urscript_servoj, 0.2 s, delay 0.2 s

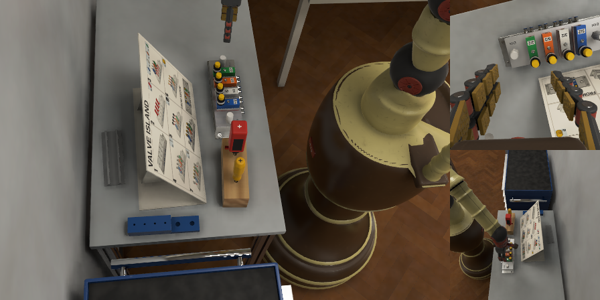R joints 37 5 33 98 0 44 153, 438 -303 252, 0 0 -100, 17 98 0, 70. Torso joints 313. Base. Camera 616 617 1280, -11 -45 -89, -99 10 7
servoj([0.6400, 0.0788, 0.5762, 1.7173, -0.0023, 0.7651, 2.6790])
rq_move(120)
set_torso([0.313])
set_base([0.000, 0.000, 0.0000])

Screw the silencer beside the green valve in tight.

halt
